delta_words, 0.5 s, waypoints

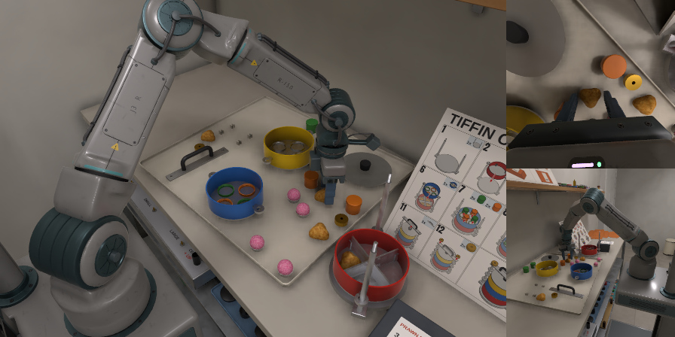R 144 637 664, 0 100 -1, 1 -1 -100, 49. Base. Camera 668, -3 64 77, 100 5 0

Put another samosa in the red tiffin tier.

R down 8 away 1 tipaway 0 B500500500
